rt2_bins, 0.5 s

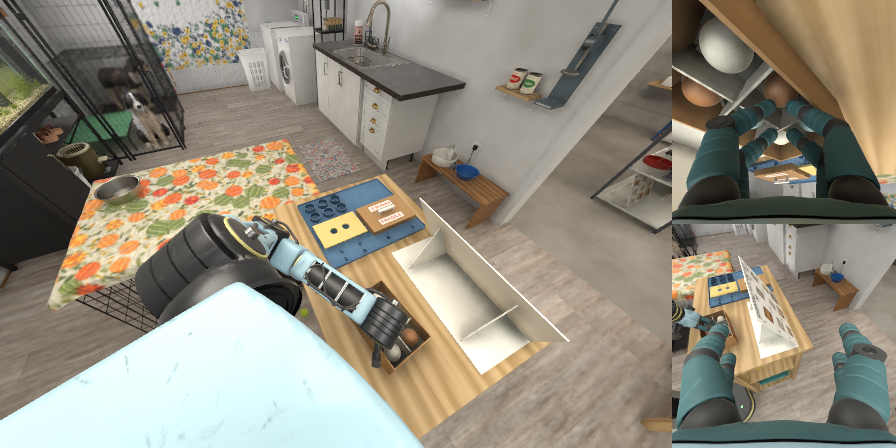R 476 -287 391, 47 73 -49, 84 -55 -2, 112, tips 19 -66 131, 19 66 131, -19 66 131, -19 -66 131. L 314 153 77, 29 19 -94, -65 76 -4, 10, tips 18 10 132, 19 -16 131, -19 -15 131, -19 11 131. Base. Head 52 49. Camera 101 60 707, 41 52 -75, 78 -62 0

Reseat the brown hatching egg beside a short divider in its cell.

0 128 128 128 128 128 128 0 128 128 128 128 128 128 128 128 128 128 128 128 129 127 127 131 140 128 244 129 127 126 128 130 129 128 128 128 128 128 128 128 128 128 128 128
